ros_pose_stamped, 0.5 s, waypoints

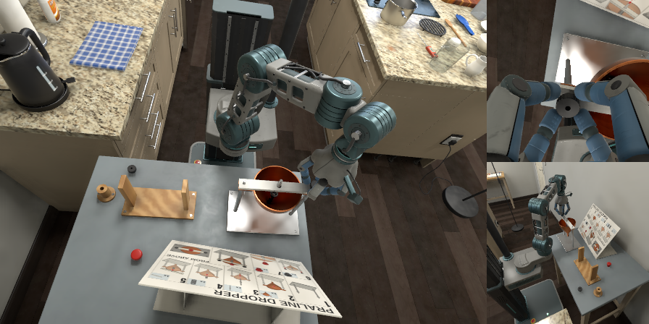R 474 217 247, 0 0 -100, -55 -83 0, 31, tips 0 -25 158, 24 0 157, 0 25 157, -25 0 157. Base. Camera 778 -69 846, -51 12 -85, 0 99 14
pose: {position: {x: 0.4740, y: 0.2168, z: 0.2472}, orientation: {x: -0.957, y: 0.289, z: 0.000, w: 0.000}}
gripper: {position: 0.0306}
thumb: {thumb_x: 0.0000, thumb_y: -0.0249, thumb_z: 0.1575}
index: {index_x: 0.0245, index_y: 0.0000, index_z: 0.1572}
middle: {middle_x: 0.0000, middle_y: 0.0247, middle_z: 0.1575}
ring: {ring_x: -0.0247, ring_y: 0.0000, ring_z: 0.1571}
base: {forward: 0.0000, left: 0.0000, turn_left: 0.000}

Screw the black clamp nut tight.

pose: {position: {x: 0.4739, y: 0.2168, z: 0.2472}, orientation: {x: -0.980, y: -0.198, z: 0.000, w: 0.000}}
gripper: {position: 0.0323}
thumb: {thumb_x: 0.0000, thumb_y: -0.0251, thumb_z: 0.1575}
index: {index_x: 0.0258, index_y: 0.0000, index_z: 0.1571}
middle: {middle_x: 0.0000, middle_y: 0.0257, middle_z: 0.1575}
ring: {ring_x: -0.0253, ring_y: 0.0000, ring_z: 0.1571}
base: {forward: 0.0001, left: 0.0000, turn_left: 0.000}
